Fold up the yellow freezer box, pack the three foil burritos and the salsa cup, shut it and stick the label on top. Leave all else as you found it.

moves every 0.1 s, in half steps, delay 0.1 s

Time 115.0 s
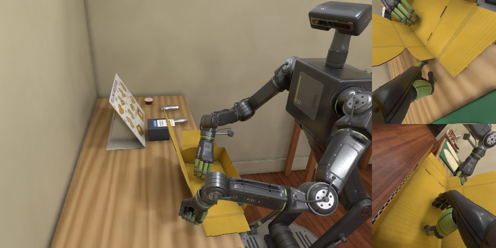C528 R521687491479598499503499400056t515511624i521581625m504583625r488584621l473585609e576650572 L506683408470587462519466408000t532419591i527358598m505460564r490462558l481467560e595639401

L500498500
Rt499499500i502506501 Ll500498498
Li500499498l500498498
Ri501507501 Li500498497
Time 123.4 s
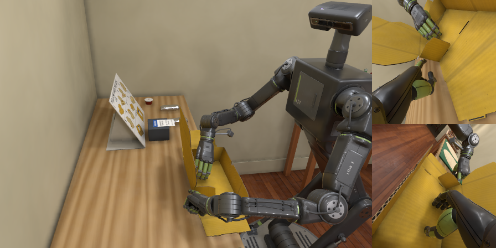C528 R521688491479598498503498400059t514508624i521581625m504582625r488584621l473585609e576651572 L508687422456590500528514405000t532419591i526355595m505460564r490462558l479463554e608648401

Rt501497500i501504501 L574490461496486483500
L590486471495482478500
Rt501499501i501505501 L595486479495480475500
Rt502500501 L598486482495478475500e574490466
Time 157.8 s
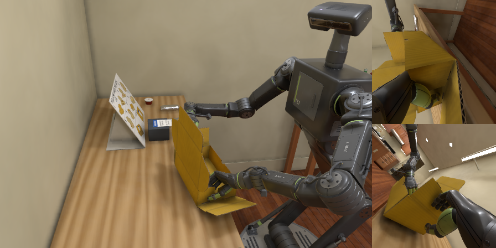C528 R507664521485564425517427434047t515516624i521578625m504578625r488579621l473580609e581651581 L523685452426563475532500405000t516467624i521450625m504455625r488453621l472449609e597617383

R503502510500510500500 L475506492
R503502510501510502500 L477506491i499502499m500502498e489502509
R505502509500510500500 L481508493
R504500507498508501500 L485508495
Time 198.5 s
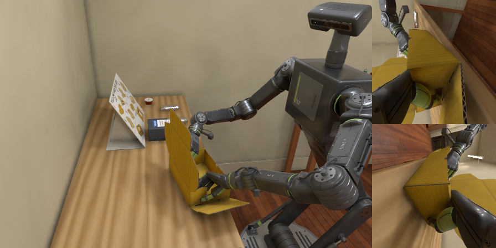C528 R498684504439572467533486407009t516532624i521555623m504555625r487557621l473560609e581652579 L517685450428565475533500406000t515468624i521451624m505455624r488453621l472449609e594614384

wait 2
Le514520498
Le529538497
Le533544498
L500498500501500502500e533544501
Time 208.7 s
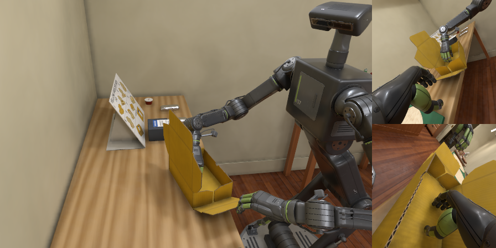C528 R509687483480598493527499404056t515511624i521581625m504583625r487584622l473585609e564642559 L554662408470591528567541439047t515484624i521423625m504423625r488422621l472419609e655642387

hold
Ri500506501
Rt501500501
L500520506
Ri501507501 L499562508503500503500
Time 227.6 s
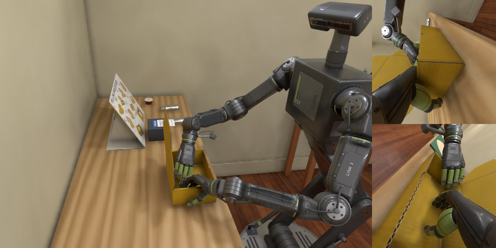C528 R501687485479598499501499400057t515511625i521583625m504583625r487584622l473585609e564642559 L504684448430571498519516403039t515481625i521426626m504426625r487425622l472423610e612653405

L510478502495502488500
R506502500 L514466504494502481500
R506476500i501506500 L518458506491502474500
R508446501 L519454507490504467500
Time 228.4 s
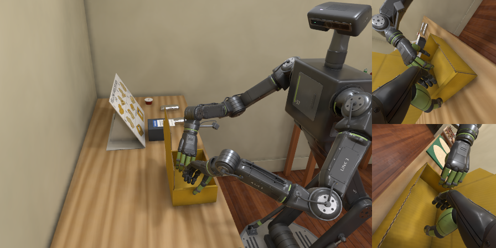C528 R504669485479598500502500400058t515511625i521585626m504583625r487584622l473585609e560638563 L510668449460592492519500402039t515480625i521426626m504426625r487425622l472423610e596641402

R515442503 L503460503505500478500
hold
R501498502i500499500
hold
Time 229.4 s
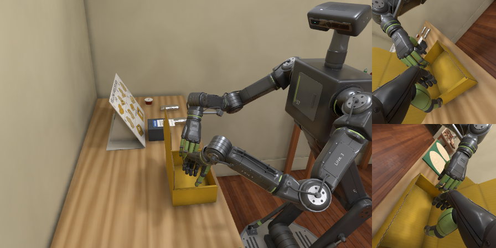C528 R506660486479598500502501400057t515511625i521583626m504583625r487584622l473585609e559636563 L511662449473596495519500402039t515480625i521426626m504426625r487425622l472423610e592637402

hold
hold
R495502544500494503500t500511500i500489500m500489500r500489500l500489500 L494502526500494497500t500509500i500491500m500491500r500491500l500492500
R489506586498488507500t500503500i500499500m500499500r500494500l500495500 L484506553502490493500
R483510598498488510500t500502500i500498500m500497500 L481508564502490493500
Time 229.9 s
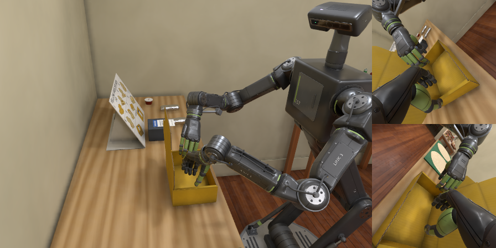C528 R504660494476597499506500400045t515517625i521577626m504577625r487577622l473578609e561636570 L509662454475597495523501403052t515487625i521420626m504419625r487418622l472416610e589638406

R486514585498490513500t500504500i500495500m500495500r500496500l500497500 L482516560500490494500
R491522560496494520500t500504500i500494500m500495500 L483536551500492494500
R493532538494496524500t500505500i500495500m500495500 L485554541500494497500
R494542518492498528500t500504499i500496499 L489564530
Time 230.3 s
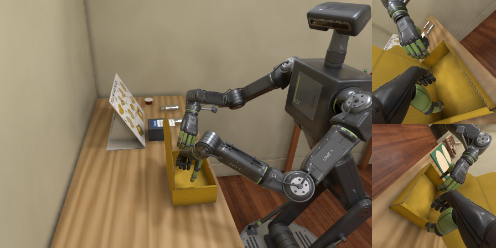C528 R501665508466594494511498401040t515519625i521574626m504574625r487573622l473576609e566638580 L505669465480598494529500404057t515489625i521418626m504417625r487416622l472415610e585639413

R494548505490500532500t501507499i500496499m500497500 L491568523
R493548498487502532500t500501500i500500499m500499500 L495564515
R490544498485502531500t500499500 L499552508
R489542499482502531500i500502500 L503544503
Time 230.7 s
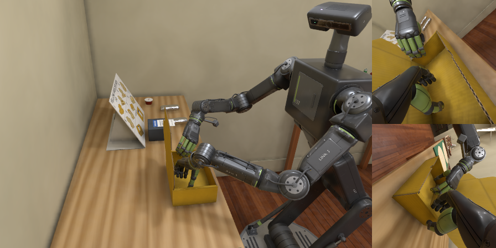C528 R498675509446583487512492401033t515523624i521571625m504571625r487573622l473575609e576645585 L503683469480598494529500404057t515489625i521418626m504417625r487416622l472415610e585642419

R490540498482504528500 L503538500500500500500
R494522500491504518500 L502522499
R497506500 L503522495i500497500
R497500500500500500500 Li501497500
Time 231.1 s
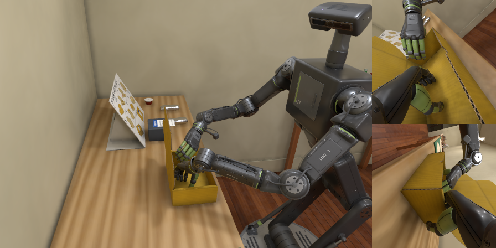C528 R496681509432571481512485402035t515522624i521572625m504572625r487573622l473575609e584651585 L503687470479598495529501404056t514490624i520419625m504417625r487416622l472415610e586644422

Li501496500
R499500498
Rt500505500i500496500m500495500r500495500l500496500 Li501496501
R500504497 Lt501499500i501495501
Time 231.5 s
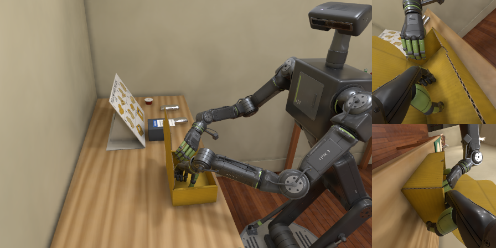C528 R496681509432571480512485402035t515522624i521572625m504571625r487572622l473575609e584651585 L503687470479598494529501404057t515490624i521419625m504417625r487416622l472415610e586644422

R499508498i500496500m500495500r500495500l500496500
R497510500t500504500i500496500m500495500r500495500l500495500 Li501494501
R497510500t500504500m500495500r500495500
Rt500504500i500496500m500494500r500495500l500495500
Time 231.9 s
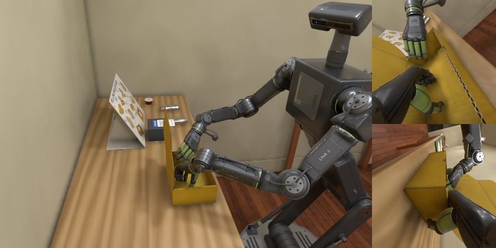C528 R495683508432571480512485402021t515528624i521566625m504563626r487565622l473568609e584651584 L503687470479598495529502404056t515489624i521419625m504417625r487416622l472415610e586644421

R500502500t500504500i500496500m500494500r500495500l500495500 Li500493500
Rt500504500i500496500m500494499r500495500l500495500 Lt500499500
Rt500504500i500496500m500494499r500495500l500495500
Rt500504500i500496500m500499500r500499500l500495500
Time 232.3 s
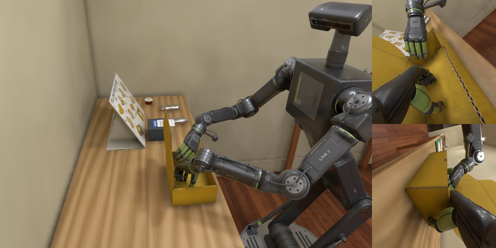C528 R495683508433571480512485402012t515533624i521562625m504558626r487560622l473563609e584651584 L503687470479598495529501404056t515489624i521418625m504417625r487416622l472415610e586644421

Rt500499500i500496500l500498500 Li501493501
R496506501i500496501l500500499 Lt500500501
R496514501i500496500
R494518502i500494500 Li501492500
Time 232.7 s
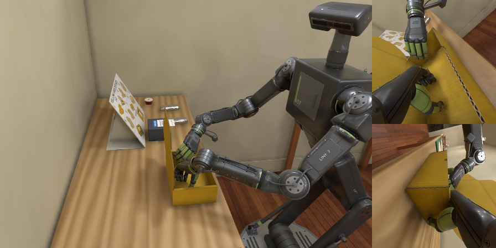C528 R495684508432571480512485402011t515532625i521556626m504558626r487560622l473562609e583651583 L503687470479598495529502404056t515488625i521418626m504417625r487416622l472415610e586644421

R494524502t500502499i500497499m500499499r500499499 Lt500501500
R491530502t501509498i500496499m500497499r500498499l500501500
R491534502t501515496i499494497m500496498 Lt501502500i501493500
R493534504t502518494i499493496m500495498 Lt501503500
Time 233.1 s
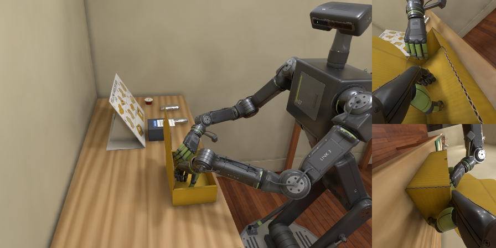C528 R495684508433572480512484402007t515533624i521553625m504556625r487559621l473562609e583651583 L503687469479598495530501405055t514487624i520417625m504417625r487416622l472415610e586644421

R493534504i499493497r501498499
Lt502504500
hold
Rr500499500 Li502493500
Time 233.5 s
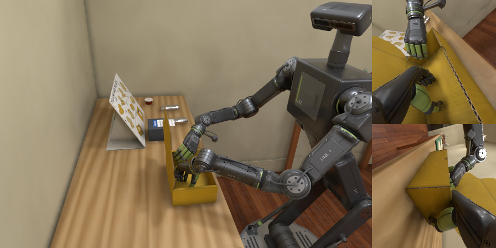C528 R495685508434573481511484402005t514535624i521553625m504556625r488559621l473563609e582651582 L503687470478598495530501404055t514488624i520417625m504417625r487416622l472415610e586644422

Lt502505500
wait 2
R494522502t501508498i500496499m500498499 Lt502505500i503493500
R497512503t500501500i500499500m500499500r501500500
R500502500t500498500i500502500m500502500r500502500l500502500 Lt502504501
R503490500t500496500i500504500m500504500r500505500l500505500
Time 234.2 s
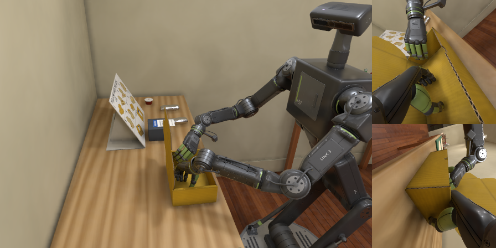C528 R495685508434573481511485402007t514534624i521554625m504557625r488559622l473563609e583651583 L503687470479598495530502404058t515490624i521417625m504417625r487416622l472415610e586644422

R508474501505498496500t500490500i500514500m500508500r500509500l500510500
R513460500511496485500t501485500i500520499m500516500r500513500l500512500 Li501493500
R517454499517496477500t501490500i500515500l500508500 Lt500498500i499500500m500501500
R517454499521498472500 Lt499494500i499503500
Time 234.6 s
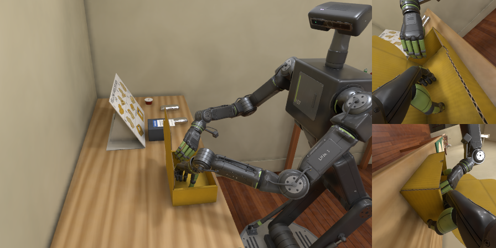C528 R497679508440578485512490401034t514521624i521570625m504569625r488571622l473575609e578647585 L502687470479598494530501404060t516492625i522417625m504417625r487416622l472415610e586644422

R513450500517498470500
R510444499513498466500 Lm500501500
R506440498509500464500
R502440499506500466500
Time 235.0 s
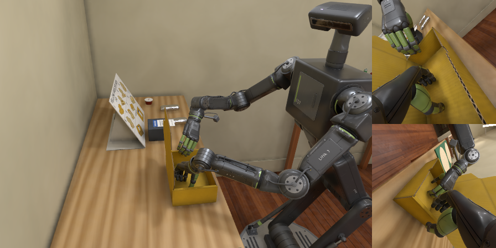C528 R501668509460592495512500401040t515519624i521574625m504574625r488574622l473576609e567639581 L503687470479598494529501404059t515492625i521418625m504418625r487416622l472415610e586644422

R502462499503500479500
R500486500
hold
hold
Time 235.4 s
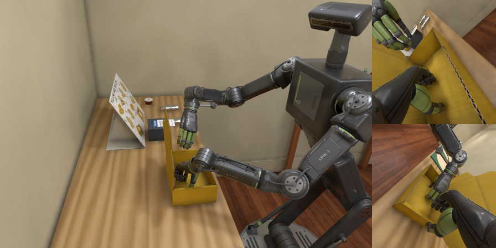C528 R502661509473596497512500401040t515519624i521574625m504574625r488574622l473576609e564635580 L503687470479598494529501404059t515492625i521418625m504419625r487416622l472415610e586644422

hold
hold
R500500497
R499500496
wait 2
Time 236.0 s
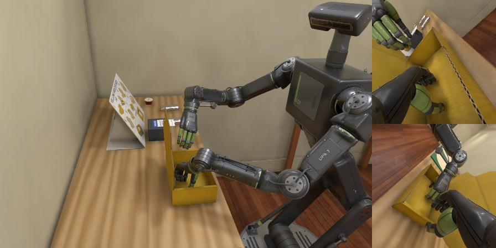C528 R502661509472596497512500401040t515519624i521574625m504574625r488574622l473576609e563635579 L503687470479598494529501404059t515492625i521418625m504419625r487416622l472415610e586644422

R500500500
hold
R513500518502502499500t500488500i500512500m500512500r500513500l500512500 L503504495t500495500i500501501m500499500r500499500l500498499
R534498552502506496500t500480500i500520500m500518500r500516501l500519498 L503472495t500501500i500495501m500493500r500494500l500494499
R550496578502508496500m500517500r500516500 L504436499t500511500i500488500m500487500r500489500l500490497
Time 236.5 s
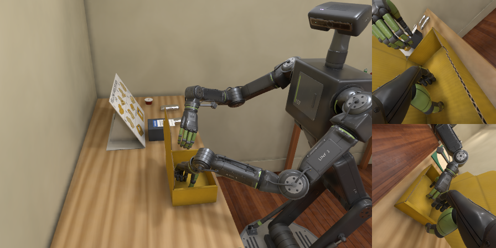C528 R503662512473596498511501401053t515513624i521581626m504581625r488581622l473584609e564636581 L503687470480598494529500404056t515489625i521417625m504418625r487416622l472414609e586644421

R558494584502510496500r500510499l500507498 L510408505t500514500i500486500m500487500r500488500l500490497
R560494583502510496500m500504500r500505499 L523414515502504499500
R557496583503510497500l499501500 L537430529502506496500
R554498582505510496500 L552450543500510494500
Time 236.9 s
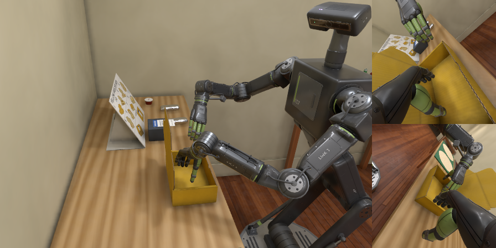C528 R515661531475597501503502400080t515499624i521594625m504594625r488594621l473595607e576635598 L506670472481598495528500404084t515503625i521403626m504404625r487403622l472402606e584640418

R553498581503510495500 L568466558500512494500m500499500
R553496581502510496500 L578478567502514493500
R556496581503508495500 L579480569501514492500
R556498581503508495500 L581480570501514492500
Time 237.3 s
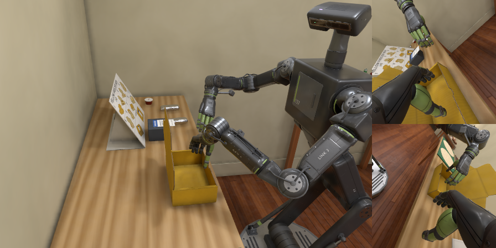C528 R529661552479598505495504400080t515499624i521594625m504594625r488595621l472596607e595625618 L523662488485599496517499402085t515503625i521403626m504403625r487403622l472402606e585642421

R554498582502510496500 L579482569502514493500e493498514
R548496572502510496500e561394553 L570486558502514493500e492494509
R534496550503506497500e541416533 L552490540500510494500
R526498533503504497500e533466514 L539496530502506496500
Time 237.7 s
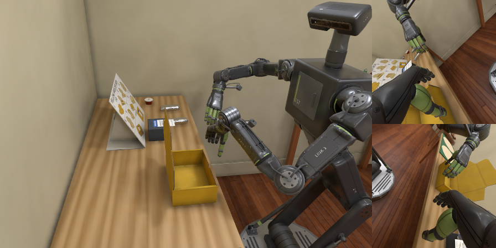C528 R538660567481598507489505401080t515499624i521594625m504594625r488595621l472596607e607610628 L537660500489599498508499400085t515503625i521403626m504403625r487403622l472402606e584642423

R524500532502504496500e538516502 L535498528502506496500
R525498536502504496500e549548495 L537496531500508497500
R538498554503506497500 L554496546500510494500
R551496572503508497500 L573496561500512494500
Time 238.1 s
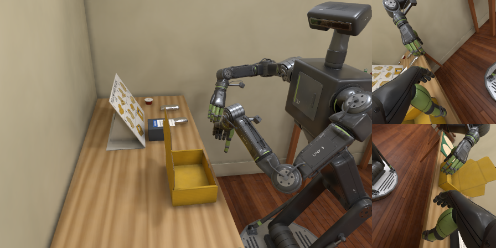C528 R544660577484598509485507401080t515499624i521594625m504594625r488595621l472596607e620614628 L547660509493600499502499400085t515503625i521403626m504403625r487403622l472402606e584644429

R557496583505510496500 L582496569500514494500
R556496584505510496500 L582498569502514493500
R553496581505510496500 L581498568502514493500
R549498576503510495500 L577496566502514493500e499502551
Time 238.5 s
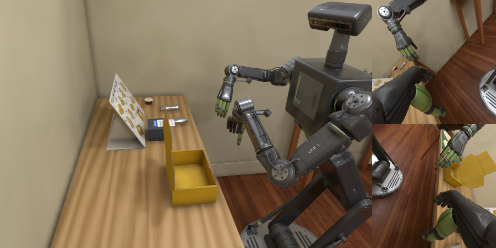C528 R556660596487598512478509403080t515499624i521594625m504594625r488595621l472596607e637623623 L565659525497600500491499400085t515503625i521403626m504403625r487403622l472402606e584646440

R533498548 L549496542500508494500e495496531
R513498515502502499500 L516498513
hold
hold
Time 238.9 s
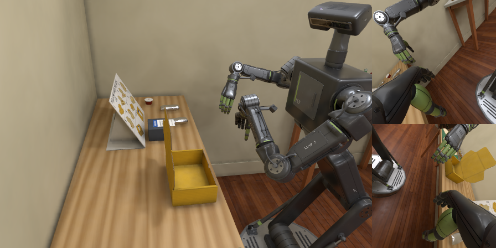C528 R561660602489599513475510404080t515499624i521594625m504594625r488595621l472595607e641624622 L571659531500600500488500401085t515503625i521403626m504403625r487403622l472402606e584646443

hold
hold
hold
R502496499 L502498496
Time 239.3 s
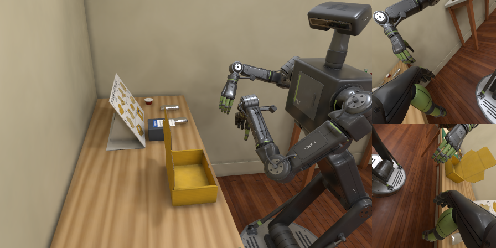C528 R561660602489598513475510404080t515499624i521594625m504594625r488595621l472595607e641624622 L571659531500600500488500401085t515503625i521403626m504403625r487403622l472402606e584646443

hold
R500496497
hold
hold
hold
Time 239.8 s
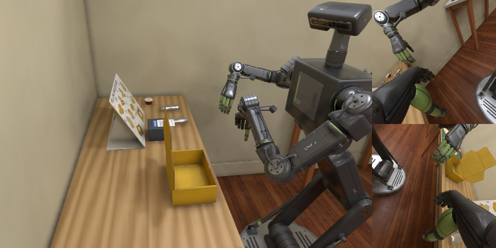C528 R561660602489598513475510404080t515499624i521594625m504594625r488595621l472595607e641624622 L571659530500600500488500401085t515503625i521403626m504403625r487403622l472402606e584646443

Re492526488
R502498499e486548478
Re482552473
Re478550471
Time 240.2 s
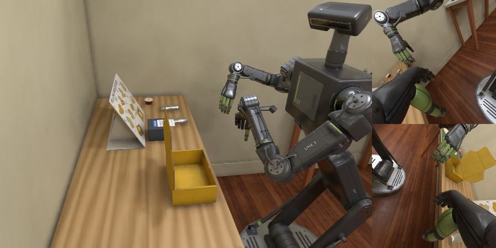C528 R561660602489598513475510404080t515499624i521594625m504594625r488595621l472595607e638632618 L571659530500600500488500401085t515503625i521403626m504403625r487403622l472402606e584646443

Re478546471
Re483530480
hold
hold
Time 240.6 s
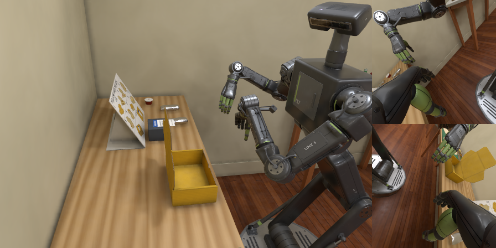C528 R560660602489598513475510404080t515499624i521594625m504594625r488595621l472595607e635639614 L571659530500600500488500401085t515503625i521403626m504403625r487403622l472402606e584646443

hold
B501496501
B504491504
B507484507
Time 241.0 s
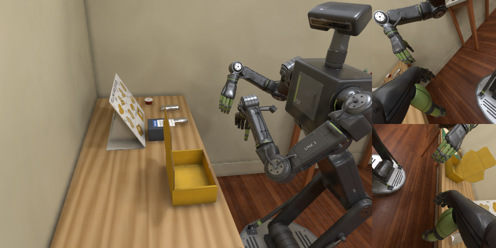C528 R560659603489598514476510404080t515499624i521594625m504594625r488595621l472595607e635639614 L571659530500600500488500401085t515503625i521403626m504403625r487403622l472402606e583646444

B509478509
B511472511
B513467513
B515462515
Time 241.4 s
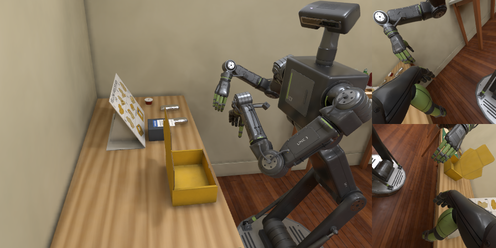C528 R549660612488598513479510403080t515499624i521594625m504594625r488595621l472595607e623639626 L563659540500600500492500400085t515503625i521403626m504403625r487403622l472402606e578646454

B517458517
B519454518
B521451519
B522448521
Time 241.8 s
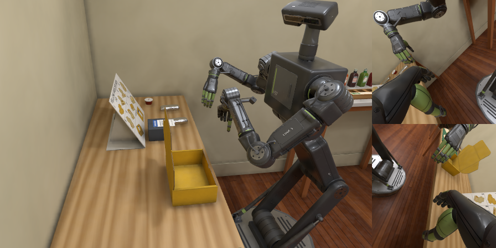C528 R532660625488598512484510402080t515499624i521594625m504594625r488595621l472595607e605639643 L549659554500600500497500400085t515503625i521403626m504403625r487403622l472402606e569646469

B523445522
B524444523
B524443523
B524443523
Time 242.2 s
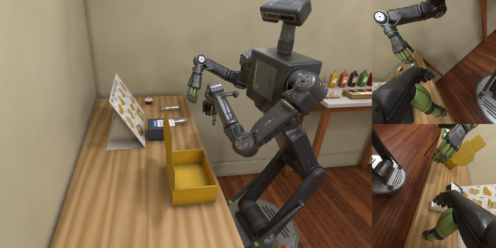C528 R509660640487598511492510401080t515499624i521594625m504594625r488595621l472595607e580639663 L531659570500600500504500400085t515503625i521403626m504403625r487403622l472402606e557646487

B523444522
B523445522
B523446522
B521450521
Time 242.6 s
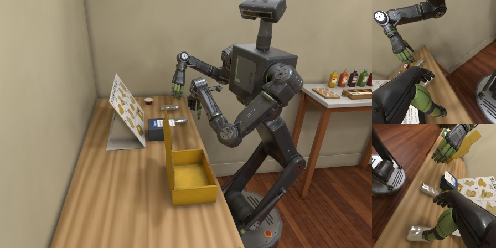C528 R485660653486599510498510401080t515499624i521594625m504594625r488595621l472595607e555639681 L512659585500600500511500401085t515503625i521403626m504403625r487403622l472402606e544646503

B520452519
B518456518
B517460516
B515464514
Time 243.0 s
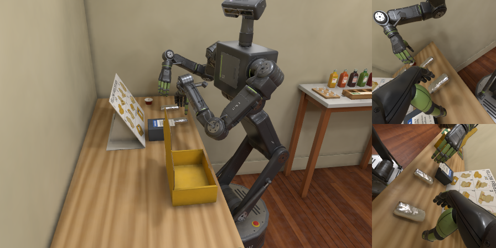C528 R465660662486599510504510401080t515499624i521594625m504594625r488595621l472595607e533639694 L496659596500600500517500401085t515503625i521403626m504403625r487403622l472402606e533646516

B512469512
B510474511
B508481508
B505487505
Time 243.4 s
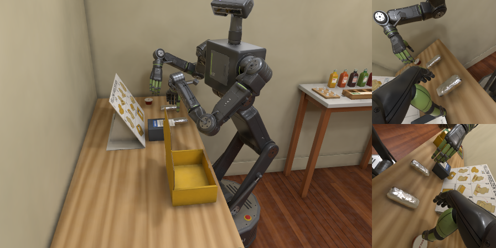C528 R453660668486599509507510401080t515499624i521594625m504594625r488595621l472595607e521639702 L486659602500600500520500402085t515503625i521403626m504403625r487403622l472402606e526646523

B503493503
hold
hold
hold
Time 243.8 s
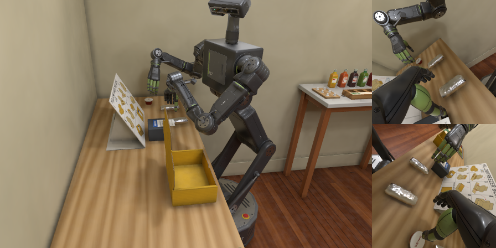C528 R452660668485598509508510401080t515499624i521594625m504594625r488595621l472595607e519639703 L485659603500600500520500402085t515503625i521403626m504403625r487403622l472402606e525646524

hold
hold
R464504510e476468521 L510512521500496500500e493494498
R426510518501498502500e447452527 L520528538500492500500e488488495
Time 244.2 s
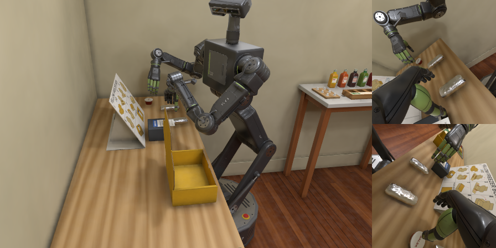C528 R451660668485599509508510401080t515499624i521594625m504594625r488595621l472595607e519639703 L485660604500600500521500402085t515503625i521403626m504403625r487403622l472402606e525646525

R412512523 L522534544500490500500e486484496
R410510521501498502500 L522530542500490500500e486484502
R412510520500496503500 L515516524e491492502
R415512520 Le496498501
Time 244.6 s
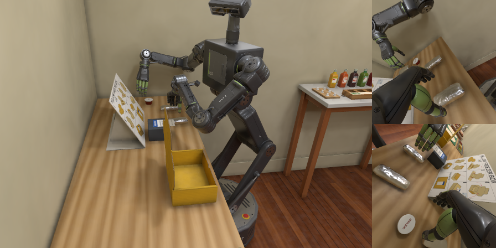C528 R428664674485598509510510401080t515499624i521594625m504594625r488595621l472595607e501627706 L489667613500600499528499404085t515503625i521403626m504403625r487403622l472402606e522643524

R413510521e424478478
R414508523501498502500e422482467
R420508520e426478463
R426508518501498504500e428480459
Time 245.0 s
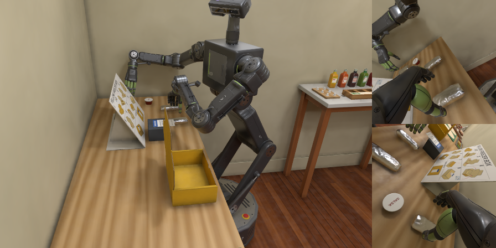C528 R409667678485598509511510401080t515499624i521594625m504594625r488595621l472595607e484622700 L489667613500600499528499404085t515503625i521403626m504403625r487403622l472402606e521643524

R448504513
R481500503
hold
hold
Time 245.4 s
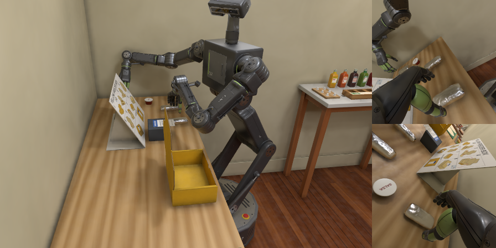C528 R402667680483598509512511401080t515499624i521594625m504594625r488595621l472595607e477620695 L489667613500600499528499404085t515503625i521403626m504403625r487403622l472402606e521643524

hold
hold
hold
hold
